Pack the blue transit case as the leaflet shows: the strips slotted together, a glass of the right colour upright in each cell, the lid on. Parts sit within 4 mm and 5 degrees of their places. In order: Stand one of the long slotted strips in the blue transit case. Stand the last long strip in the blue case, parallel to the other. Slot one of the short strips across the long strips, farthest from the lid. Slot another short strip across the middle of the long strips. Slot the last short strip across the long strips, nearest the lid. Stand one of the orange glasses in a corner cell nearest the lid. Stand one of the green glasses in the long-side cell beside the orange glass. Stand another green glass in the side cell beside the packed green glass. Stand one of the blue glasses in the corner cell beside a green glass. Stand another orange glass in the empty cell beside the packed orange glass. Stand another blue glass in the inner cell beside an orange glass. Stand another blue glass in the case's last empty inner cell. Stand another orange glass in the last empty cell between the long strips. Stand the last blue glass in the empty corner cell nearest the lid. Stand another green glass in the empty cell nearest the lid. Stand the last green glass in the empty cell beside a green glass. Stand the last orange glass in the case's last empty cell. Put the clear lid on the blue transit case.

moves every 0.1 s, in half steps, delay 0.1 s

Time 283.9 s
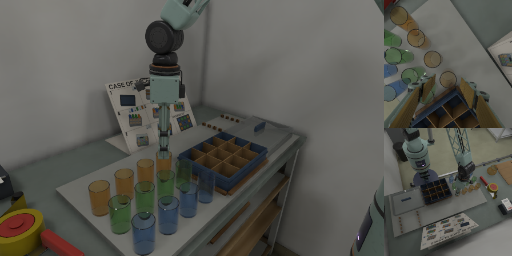C524 R483595435500600500490500600076e555420411

R500524500
R500514500
R500508500
hold
hold
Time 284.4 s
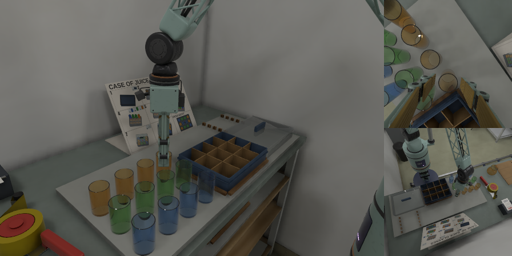C524 R483601435500600500490500600076e552424412

hold
R500500500500500500466
hold
hold
hold
hold
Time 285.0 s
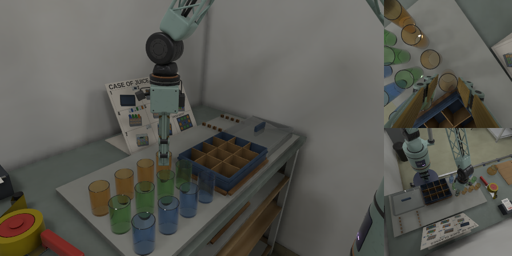C524 R483601435500600500490500600054e552423412

hold
hold
R500490500
R501476502
R503452503
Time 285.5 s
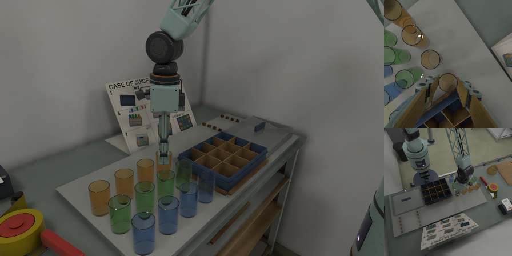C524 R483600435500600500490500600052e553423412

R507432506
R520412516
R535408531
R554424551
R569448566
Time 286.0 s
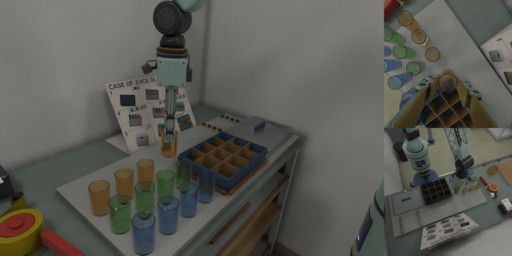C524 R488580439499600500490500600052e565413410

R579474575
R585490579
R587500578
R588502580
R588500580
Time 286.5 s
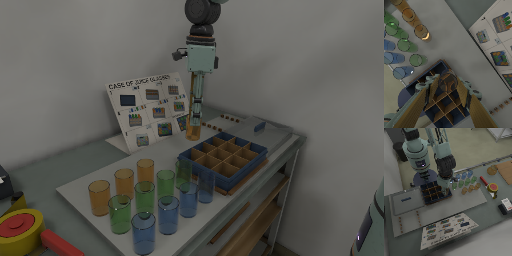C524 R509575459498600499490501600052e581405419

R587500578
R587500578
R585502577
R577504570
R565506562
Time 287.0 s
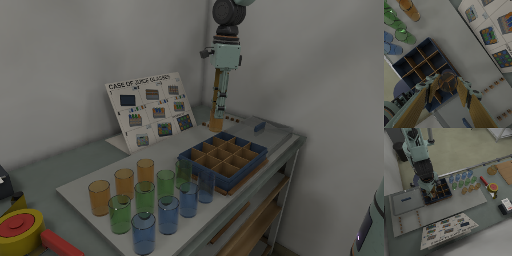C524 R531575479498600499490501600052e593402429

R547508545
R531510528
R517510515
R507510506
hold
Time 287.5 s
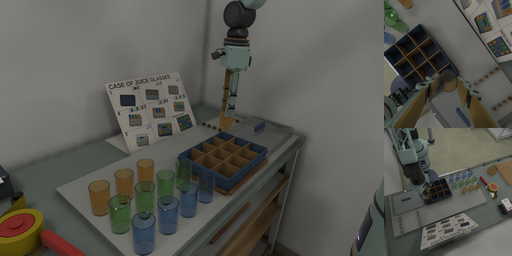C524 R541577488499600499491501600052e597403435

R500502500502500499500
hold
hold
R500508500
R500518500
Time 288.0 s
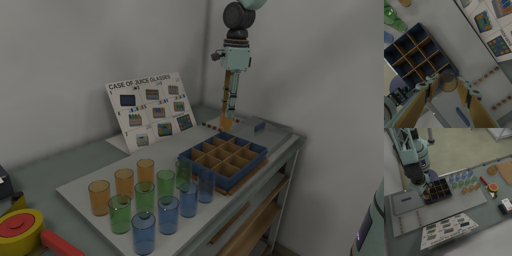C524 R541577488500600500490500600052e597403435

R500536500
R500550500
R500562500
R500564500
R500558500
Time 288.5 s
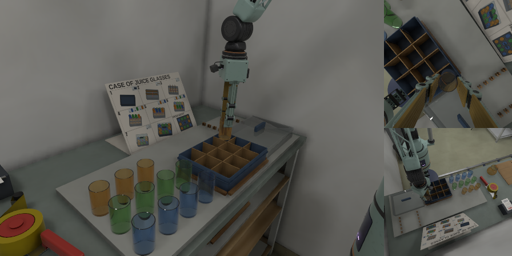C524 R541589488500600500490500600052e591408440

R500548500
R500532500
R500520500
R499510498
R500506500
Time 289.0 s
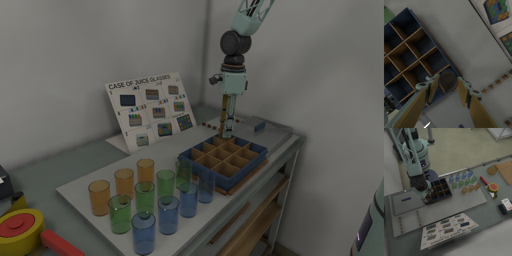C524 R541599488500600500490500600052e585414445

hold
hold
hold
R500502500500500500524
hold
hold
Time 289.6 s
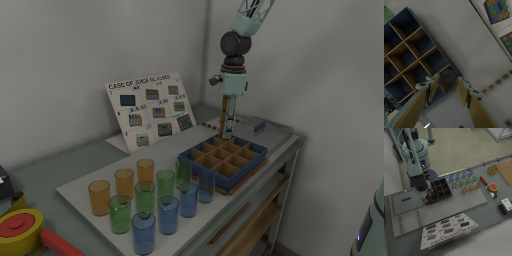C524 R541600488500600500490500600052e585414446

hold
hold
hold
R500494500
R500486500
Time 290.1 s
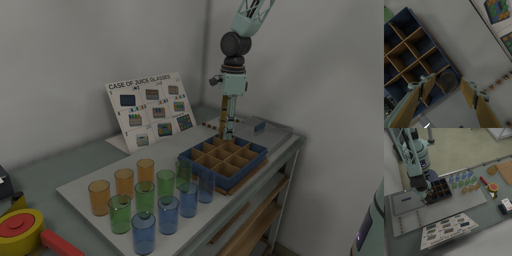C524 R541600488500600500490500600076e585414446

R498468496
R494452492
R484448472
R465462443
R451480419
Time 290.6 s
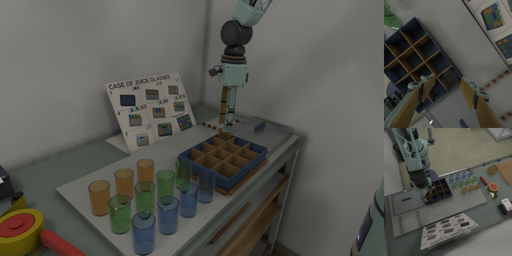C524 R538590484499600500491499600077e589409440

R444492409
R444498409
R445502406
R445502406
R445502406
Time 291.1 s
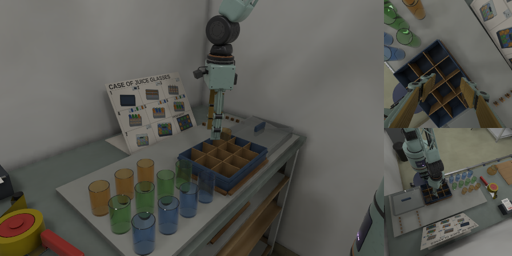C524 R524588460500600502491498600077e582407425

R443502407
R443502407
R446502408
R445502406
R448504413
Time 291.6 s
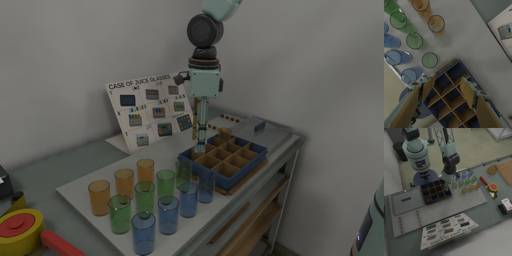C524 R510588436501600502491498600077e574407411

R454506428
R467510447
R478512464
R489512479
R495510493
